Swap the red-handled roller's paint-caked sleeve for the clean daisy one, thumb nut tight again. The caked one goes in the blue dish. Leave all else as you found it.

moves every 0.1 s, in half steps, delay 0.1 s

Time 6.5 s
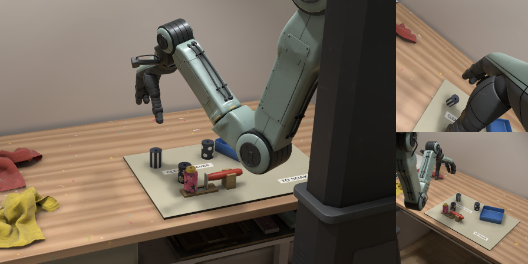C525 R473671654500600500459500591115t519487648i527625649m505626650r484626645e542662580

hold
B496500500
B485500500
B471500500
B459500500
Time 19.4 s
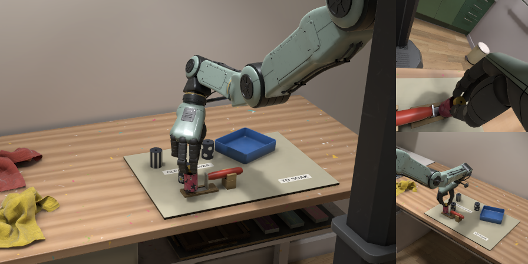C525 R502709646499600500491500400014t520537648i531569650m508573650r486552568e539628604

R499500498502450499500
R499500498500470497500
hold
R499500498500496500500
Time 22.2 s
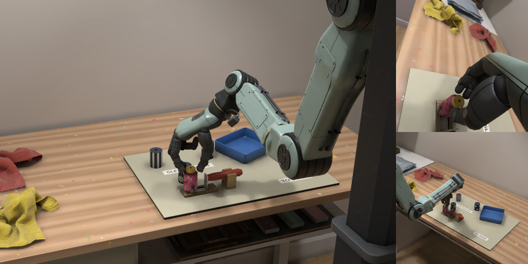C525 R501709646500600499403500525028t520532648i530580650m508580650r486548579e564661564

R500502500503566500500
R500502500503564500500
R500502500502562499500
R500502500502560499500
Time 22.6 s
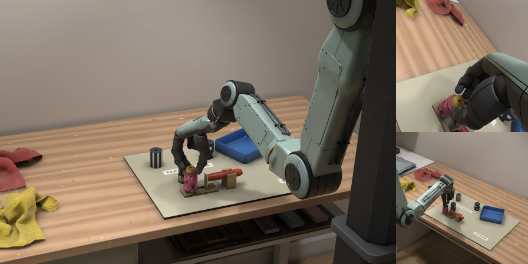C525 R501709646499600500431500572028t520532648i530580650m508580650r486548579e566664553

R498502501502558499500
R499502498502558499500
R500500500500558500500
R500500500500558500500
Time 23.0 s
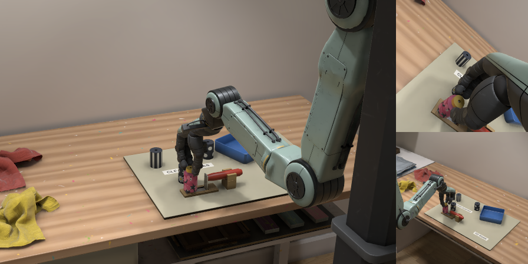C525 R501709646499600500463500593028t520532648i530580650m508580650r486548579e565665549

R498500501502560499500
R500500500500562497500
R500500500499564498500
R498500501500568500500
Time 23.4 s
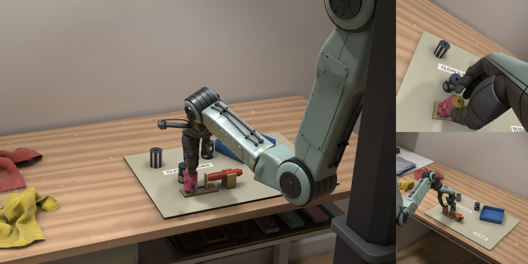C525 R502709646499600500510500600028t519532648i530580650m508580650r486548579e560664551

R498502501499572498500
R499502498499574498500
R497500500499576498500
R498500501499576498500
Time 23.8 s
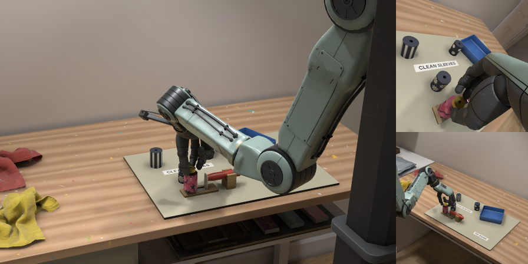C525 R501709646499600501561500579029t519532648i530580650m508580650r486548579e549659559

R500500500499576498500
R500500500497574500500
R500498500497572500500
R502500499497556500500
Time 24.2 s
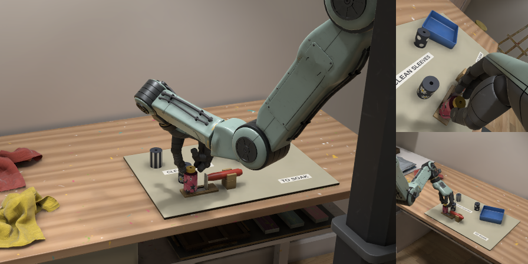C525 R501709646499600501594500534029t519532648i530580650m508580650r486548579e536651571

R502500499497536500500
R502500499497518500500
hold
hold
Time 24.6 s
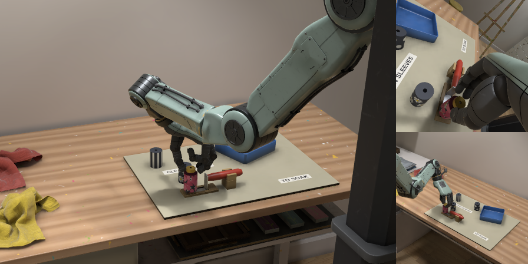C525 R502709646500600501599500517029t519532648i530580650m508580650r486548579e533647575

hold
R499502498t500501500i500499500m500498500
Rt500504500i500496500m500495500
Rm500495500
Rt500501500i500496500m500495500
